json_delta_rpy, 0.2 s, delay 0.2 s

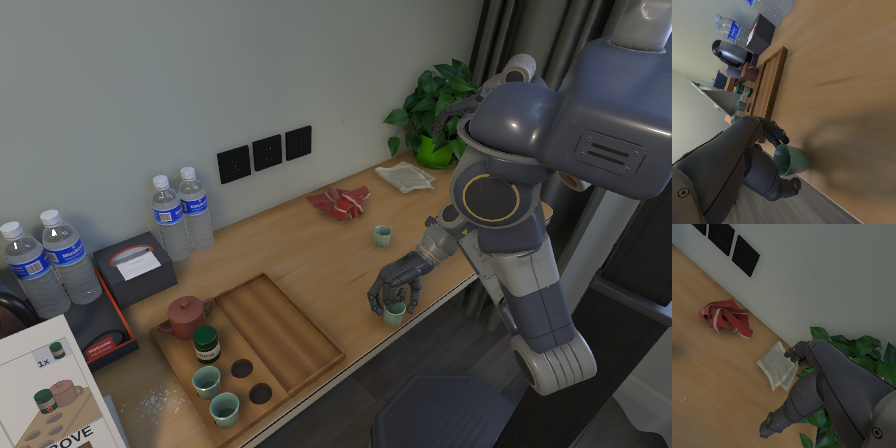R 394 -295 983, 0 0 -100, 100 0 0, 96, tips 15 -12 123, 21 106 124, 4 106 125, -13 107 122, -28 104 102. L 226 146 788, -24 24 -94, -70 -71 0, 53, tips 15 -12 124, 24 -80 125, 6 -81 125, -10 -40 66, -21 -40 59. Base. Camera -76 690 1472, 53 -59 -61, -72 -69 4

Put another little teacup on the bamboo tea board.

{"left": {"grip": 0.42, "thumb": {"thumb_x": 0.1, "thumb_y": -2.2, "thumb_z": 0.0}, "index": {"index_x": 0.0, "index_y": 3.3, "index_z": 0.0}, "middle": {"middle_x": 0.0, "middle_y": 3.2, "middle_z": 0.0}}}
